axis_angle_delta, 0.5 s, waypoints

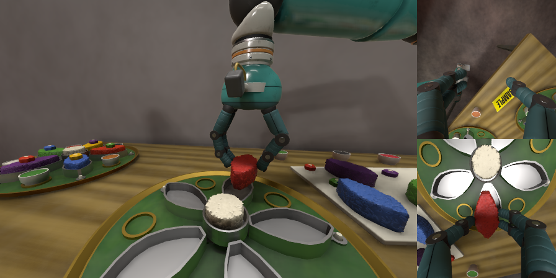R 392 -148 76, 0 0 -100, 66 75 0, 39, tips 0 -29 145, 12 28 147, -12 28 147. L 304 443 152, -1 1 -100, 99 17 0, 70, tips 0 44 145, 12 -43 146, -12 -43 147. Base. Camera 187 -24 167, 94 -26 -23, -26 -96 0

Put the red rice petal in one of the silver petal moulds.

right position: 0.2 0.7 -1.2; rotation: 0.16 -0.03 0.99 3.4; gripper: 2.5; thumb: 0.0 0.5 -0.1; index: 0.0 -0.3 -0.1; middle: 0.0 -0.5 -0.1
left position: 0.0 0.0 0.1; rotation: -0.43 -0.84 0.33 0.1; gripper: 7.0; thumb: 0.0 0.0 0.0; middle: 0.0 -0.1 0.0
base: 0.0 0.0 0.0
